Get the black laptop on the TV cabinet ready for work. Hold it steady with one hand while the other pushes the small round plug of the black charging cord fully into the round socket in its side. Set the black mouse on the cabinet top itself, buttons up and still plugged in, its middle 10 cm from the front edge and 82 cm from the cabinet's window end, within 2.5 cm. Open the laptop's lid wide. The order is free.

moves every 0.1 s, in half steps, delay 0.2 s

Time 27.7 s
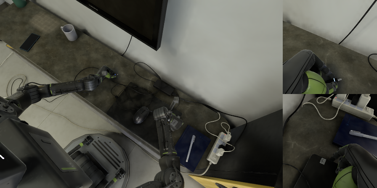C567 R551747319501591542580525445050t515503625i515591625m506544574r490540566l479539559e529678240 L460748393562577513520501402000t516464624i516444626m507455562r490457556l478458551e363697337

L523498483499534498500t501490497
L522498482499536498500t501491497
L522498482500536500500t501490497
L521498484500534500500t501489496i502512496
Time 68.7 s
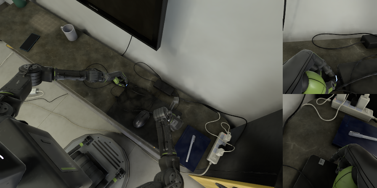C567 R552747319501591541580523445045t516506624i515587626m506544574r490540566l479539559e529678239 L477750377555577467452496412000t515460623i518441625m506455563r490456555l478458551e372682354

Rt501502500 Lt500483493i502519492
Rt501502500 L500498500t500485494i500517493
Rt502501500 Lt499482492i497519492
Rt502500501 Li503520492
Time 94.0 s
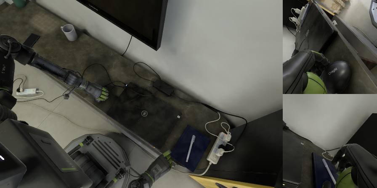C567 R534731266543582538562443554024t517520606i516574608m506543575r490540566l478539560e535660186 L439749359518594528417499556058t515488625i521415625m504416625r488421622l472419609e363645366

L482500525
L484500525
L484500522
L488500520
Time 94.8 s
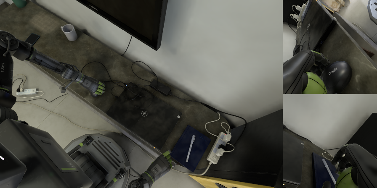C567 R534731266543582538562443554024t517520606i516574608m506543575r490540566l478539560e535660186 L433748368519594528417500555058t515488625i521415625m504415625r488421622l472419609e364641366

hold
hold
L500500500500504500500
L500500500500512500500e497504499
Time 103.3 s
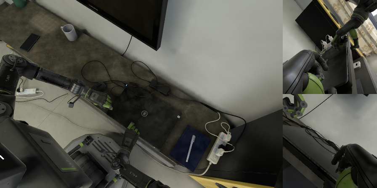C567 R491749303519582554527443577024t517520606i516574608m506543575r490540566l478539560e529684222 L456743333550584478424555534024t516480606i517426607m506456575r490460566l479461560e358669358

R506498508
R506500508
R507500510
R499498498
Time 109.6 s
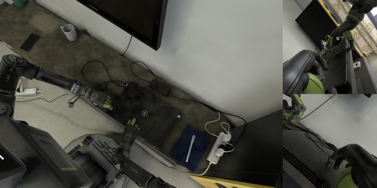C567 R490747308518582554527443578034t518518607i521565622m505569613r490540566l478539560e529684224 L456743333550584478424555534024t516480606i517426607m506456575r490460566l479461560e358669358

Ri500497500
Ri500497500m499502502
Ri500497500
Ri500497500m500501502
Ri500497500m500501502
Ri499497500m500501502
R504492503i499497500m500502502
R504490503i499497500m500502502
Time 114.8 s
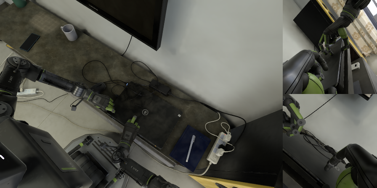C567 R490743310519582555527442577042t515515610i521559626m504583625r490540566l478539560e530682225 L459745330550584478424555534024t516481606i517426607m506456575r490460566l479461560e360672357

hold
hold
hold
Lt500501501
hold
hold
Lt500502501
hold
hold
Rt501504497 Lt501501501
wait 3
Lt502501501
hold
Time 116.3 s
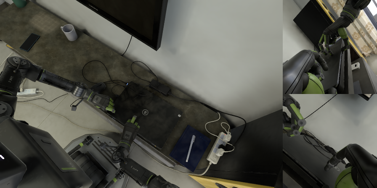C567 R490742310518582555527442577042t514514610i521559626m504583625r490540566l478539560e530682225 L459745330550584478424555534025t517481606i517426607m506456575r490460566l479461560e360672357

hold
hold
Lt502501501
hold
hold
hold
Lt502500501
hold
hold
R498490501
Lt502501502
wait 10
Lt501500501
hold
hold
hold
hold
hold
hold
hold
Lt501501500
hold
hold
hold
hold
Lt501500501
hold
R498488501504500498500
R497488499510500497500 L500502496
R497488499513500495500 L499504494
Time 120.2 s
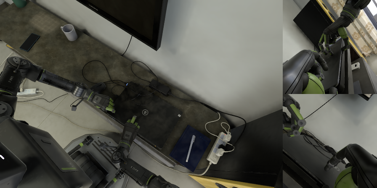C567 R490742310519582555526442577042t514514610i521559626m504583625r490540566l478539560e530682225 L459745330550584478424555534024t518481606i517426607m506456575r490460566l479461560e360672357

R496486497515500494500 Lt501501501
R495484498515500494500 L499504494t501501501
R495484498514500497500t502504497 L499506494
R496484500512500498500
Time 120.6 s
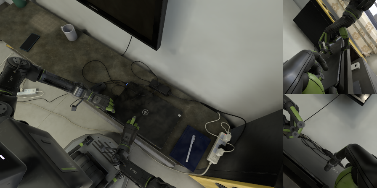C567 R490741309521575563524434571043t514514611i521559626m504583625r490540566l478539560e528685223 L459745329550584478424555534024t517480606i517426607m506456575r490460566l479461560e360672357

R494482501510500497500 L499508494
R494482501508500498500 Lt501502502
R494482501506500499500e501498506 L499508494
Rt502505498
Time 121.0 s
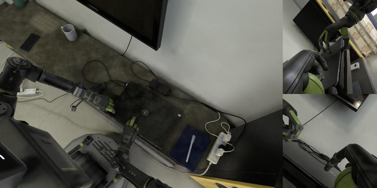C567 R490740309523569568522428566046t513511612i521559626m504583625r490540566l478539560e527686223 L459746329550584478424555534023t517480606i517426607m506456575r490460566l479461560e360672357

Rt502505497 Lt502503502
hold
hold
L501506497t502503502
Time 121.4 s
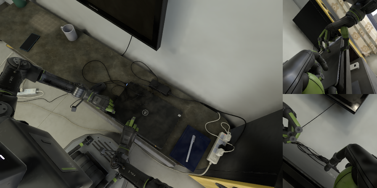C567 R490740309523568570521426564048t513508613i521559626m504583625r490540566l478539560e527686223 L459746329550584478424555534024t517480606i517426607m506456575r490460566l479461560e360673357

Rt502505498
hold
hold
hold
Rt502507497
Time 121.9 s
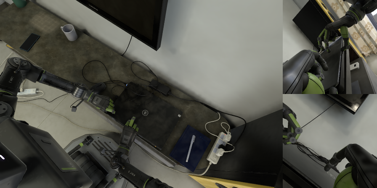C567 R489740309523567570521426564050t513506614i521559626m504583625r490540566l478539560e527686223 L459746329550584478424555534025t518481606i517426607m506456575r490460566l479461560e360673357

Rt501506498
Rt502506498
hold
hold
Rt502506497
hold
Rt501505498
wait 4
Rt501505498
hold
Lt501501501
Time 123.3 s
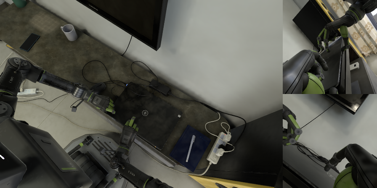C567 R489739309523567570521426564053t512504614i521559626m504583625r490540566l478539560e527686223 L459746329550584478424555534025t518482607i517426607m506456575r490460566l479461560e361673357

hold
Lt501500501
hold
hold
hold
Lt501500501
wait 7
Lt501500500
hold
hold
hold
R500490500502502499500 L501502497
hold
R498490501502500499500 L500504496t500500501
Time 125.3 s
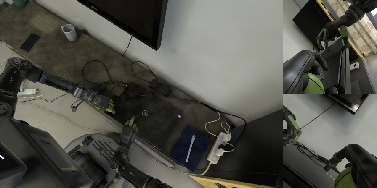C567 R489739309524567570521426564053t512504614i521559626m504583625r490540566l478539560e527686223 L459747329550584478424555534024t518481606i517426607m506456575r490460566l479461560e361673357

R498490501502500499500
R498488501503500501500t501505499 L501504497
R498488501503500501500 L501504497
R498490501502500499500
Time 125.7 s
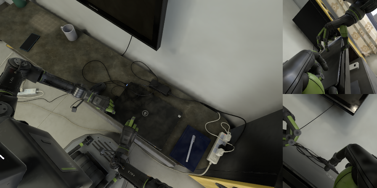C567 R489739309524566571521425563054t512503615i521559626m504583625r490540566l478539560e527687223 L459747328550584478424555534024t518480606i517426607m506456575r490460566l479461560e361673356

R500490500502502499500
hold
R498490501 Lt500501502
Rt501505499
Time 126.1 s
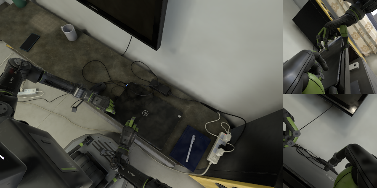C567 R489739309525565572521424561055t512502615i521559626m504583625r490540566l478539560e527687223 L459747328550584478424555534024t518480606i517426607m506456575r490460566l479461560e361674356

Lt500502502
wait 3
Rt501505499
hold
Lt501501501
hold
hold
Rt501505499
hold
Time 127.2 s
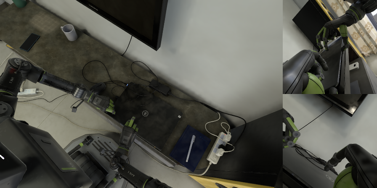C567 R489738309525565572521424561057t512500616i521559626m504583625r490540566l478539560e527687223 L459747328550584478424555534025t518481606i517426607m506456575r490460566l479461560e361674356

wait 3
R499492498 Lt501500500
hold
hold
Rt502508497i499512499m500479490
Rt503513495i496518486m502460456 L501502497
Ri495517482m502465451 Lt501501501
Ri497509485m502484462
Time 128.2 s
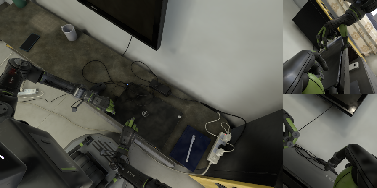C567 R489739309525565572521424561048t512501615i519568623m504560612r490540566l478539560e527687223 L459747328550584478424555534024t518480606i517426607m506456575r490460566l479461560e361674356

R496488502t503513495i498504500 L501504497
Rt504522493i500496507r500500498l501500498 L501506497
Rt504532490i501485504m500500497r500500497l501500497
R495486503t506538485i504474494m500500497r500500497 L501508497
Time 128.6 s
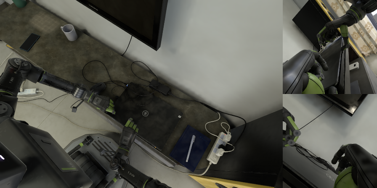C567 R490739309525565572521424562040t512506614i516577613m506544574r490540566l479539560e527687223 L459747328550584478424555534023t518479606i517426607m506456575r490460566l479461560e361674356

Rt506534487i503478492m500500497r500500497l501500497 Lt502504502
Rt504507494i499512497m500500502r500500502l500500502 L500508496
Rt506500495i498520498m500500502r500500502l500500502 Lt503505502
Rt506499495i498519499 Lt503505502
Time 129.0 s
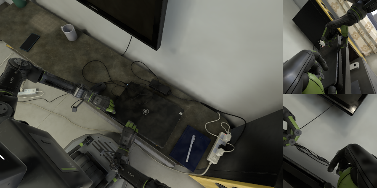C567 R489739308525565572521424562014t512521610i519555609m506544572r490540563l479539556e527687223 L460747329550584478424555534023t517479606i517426607m506456575r490460566l479461560e361673357

Rt506505493m500500501r500500501l500500501 Lt502505502
Rt507507492l500500501
Rt507508491
Rt506509491
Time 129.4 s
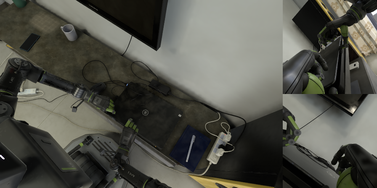C567 R490739309525565572520424562031t516513610i517574608m506544574r490540566l479539559e527687223 L459747329550584478423554534025t517481607i517426607m506456575r490460566l479461560e361673356

Lt502503501
Rt502507492
Rt501506492
Rt500506492 Lt503503501
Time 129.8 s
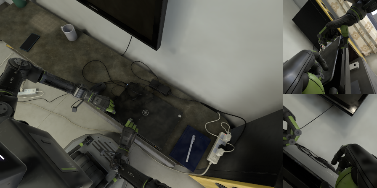C567 R489739308525565572520424562026t520518608i517574608m506544574r490540566l479539559e527687223 L460747329550584478423555534025t518482607i517426607m506456575r490460566l479461560e361673356

Rt500505493
Lt503502501i500499501
Rt500504494
Rt499504494 Li499499502
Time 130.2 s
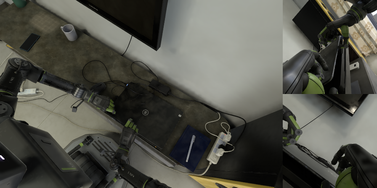C567 R489740308525565572520424562024t520520607i517574608m506544574r490540566l479539559e527687223 L460747328550584478424555534025t518481607i517426607m506456575r490460566l479461560e361673356

hold
Rt500503494
hold
Lt502503501i499501501
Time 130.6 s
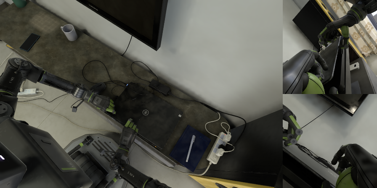C567 R489740308525565572520424562024t518520607i517574608m506544574r490540566l479539559e527687223 L460747328550583478424555534025t518481606i516424608m506456575r490460566l479461560e361674356

Li500502500
Rt502503495
hold
R497484504501500502500
Li500502500
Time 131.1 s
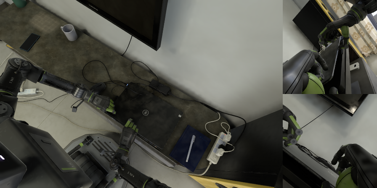C567 R489740308525565572520424562026t519519607i517574608m506544574r490540566l479539559e527687223 L460747328550584478424555534025t518481606i516425608m506456575r490460566l479461560e361674356

Lt503502500
hold
hold
Li500503500
hold
Rt502504495
hold
Rt502504494
Lt502501500
hold
Lt502500500
Li500503499
Rt501505494
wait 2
